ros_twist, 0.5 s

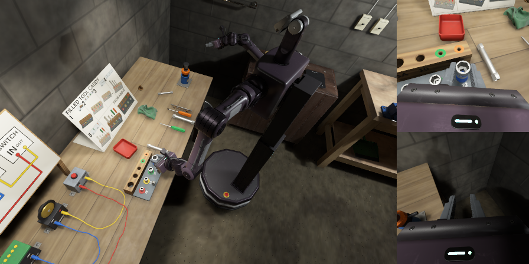R 643 -279 220, 83 3 -56, 3 -100 -1, 30. L 293 591 63, 81 3 -59, 3 -100 0, 29. Base. Camera -160 976 1100, 31 -52 -79, -76 -64 13

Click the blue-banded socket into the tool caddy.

right_twist: {linear: {x: 0.000, y: 0.000, z: 0.000}, angular: {x: 0.00, y: 0.00, z: 0.00}}
right_gripper: {position: 0.030}
left_twist: {linear: {x: -0.004, y: -0.003, z: -0.022}, angular: {x: 0.00, y: 0.00, z: 0.02}}
left_gripper: {position: 0.000}
cmd_vel: {linear: {x: 0.000, y: 0.000}, angular: {z: 0.000}}
